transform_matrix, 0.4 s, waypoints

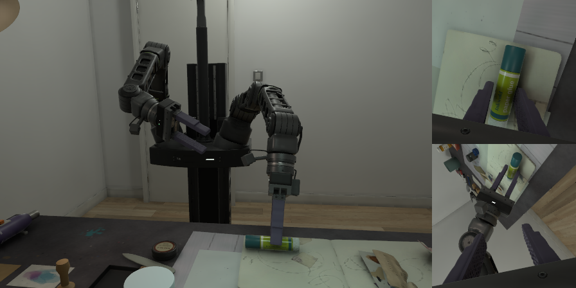R 642 118 229, 28 87 -41, -48 -25 -85, 56. L 789 307 33, 40 -7 -91, -92 1 -40, 34. Camera 1437 269 378, -97 -14 -19, -14 99 -2
right matrix: 0.833 -0.475 0.284 0.642 -0.435 -0.245 0.866 0.118 -0.342 -0.845 -0.411 0.229; gripper: 0.056
left matrix: -0.035 -0.915 0.401 0.789 -0.998 0.007 -0.070 0.307 0.061 -0.403 -0.913 0.033; gripper: 0.034

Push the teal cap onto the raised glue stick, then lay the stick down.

right matrix: 0.833 -0.475 0.284 0.642 -0.436 -0.245 0.866 0.118 -0.342 -0.845 -0.411 0.229
left matrix: -0.034 -0.915 0.403 0.767 -0.997 0.006 -0.071 0.311 0.062 -0.404 -0.913 0.089; gripper: 0.046
